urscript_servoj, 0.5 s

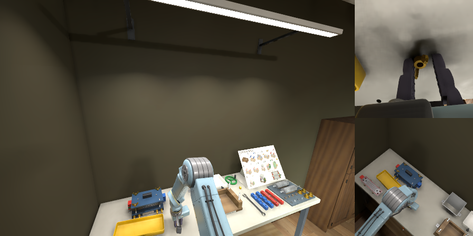R joints 5 49 9 105 -23 32 1, 566 8 14, -1 0 -100, 9 -100 0, 24. Torso joints 581. Base. Camera 30 158 773, 94 -27 -21, -28 -96 0
servoj([0.0920, 0.8607, 0.1529, 1.8334, -0.3995, 0.5534, 0.0096])
rq_move(170)
set_torso([0.581])
set_base([0.000, 0.000, 0.0000])

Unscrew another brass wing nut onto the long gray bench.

servoj([0.0848, 0.8142, 0.1584, 1.8160, -0.3909, 0.6228, 0.0070])
rq_move(171)
